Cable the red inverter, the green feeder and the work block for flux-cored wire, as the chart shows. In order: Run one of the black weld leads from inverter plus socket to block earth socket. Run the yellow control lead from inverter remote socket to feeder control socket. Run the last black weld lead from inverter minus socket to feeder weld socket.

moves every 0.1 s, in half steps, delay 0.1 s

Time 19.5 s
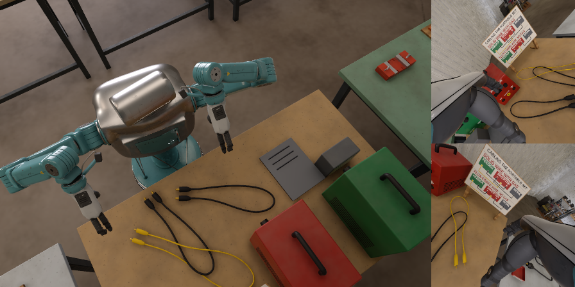C566 R407743301500600500540500409096t515488623i521606624m504606625e338736329 L497735363500600500460500592096t515512623i521394624m504394625e536728420

hold
R499494502 L499496502
R498484503e509500489 L498484503e501496484
R500468504498500499500e515494484 L498468506498500499500e501486477
R500456504e518482486 L498456503e497472486
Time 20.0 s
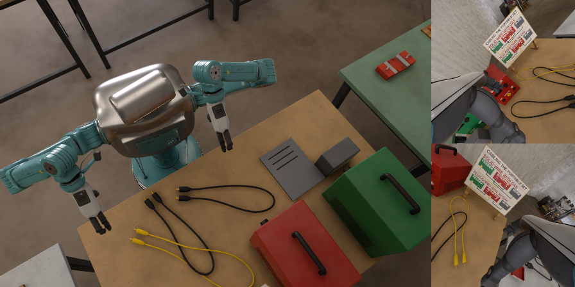C566 R407740302500600500540500409096t515488623i521606624m504606625e339736329 L497732363500600500460500591096t515512623i521394624m504394625e536728419

R498446503e520472491 L498448503e490460496
R499446502e519468496 L499446502e490456501
R500454500e514466500 L500452500e492458505
R500458500e511466502 L501458498e494462506
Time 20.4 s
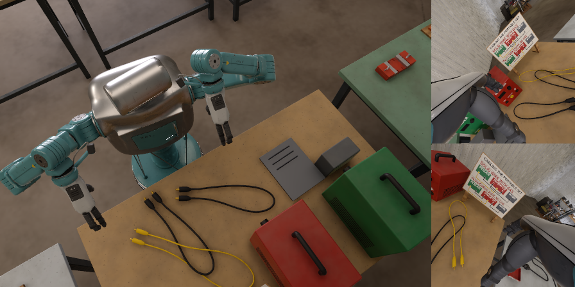C566 R407729302501600499540499409096t515488623i521606624m504606625e343731327 L497721364500600499460501591096t515512623i521394624m504394625e535720417

R500460500e510468504 L501460498e494464506
R501462498e508470503 L500464500e495466504
R501460498e511468502 L500460500e495464504
R501458498e512466503 L501456498e493460503
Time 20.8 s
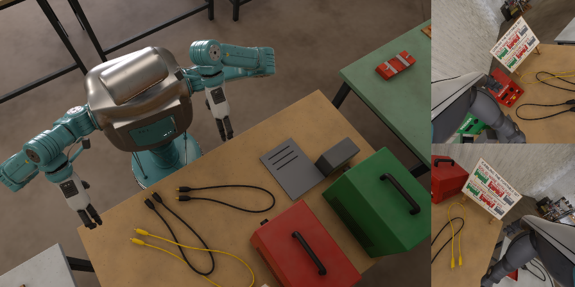C566 R407721302501600500540499409096t515488623i521606624m504606625e345724327 L497713364500600499460501591096t515512623i521394624m504394625e533712418

R501458498e511468502 L501458498e493460503
R501462498e511468502 L501460498e495462504
R501462498e510468504 L502462497e495462504
R502468497e505468503 L500468496e498466503
